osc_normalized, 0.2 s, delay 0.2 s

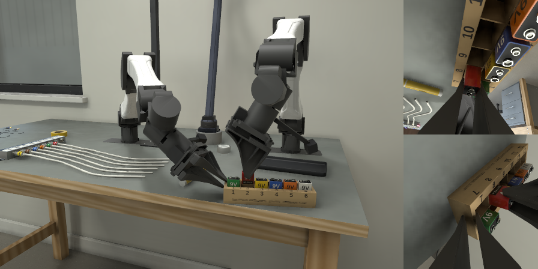R 494 136 833, 15 78 -60, -10 62 78, 13. L 487 193 856, 8 -49 -87, 99 13 1, 16. Camera 1132 241 1074, -95 -23 -21, -23 97 0

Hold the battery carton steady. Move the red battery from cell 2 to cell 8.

[0.000, 0.000, 0.000, 0.000, 0.000, 0.000, 0.68, 0.000, 0.000, -0.012, 0.000, 0.000, 0.000, 0.84]
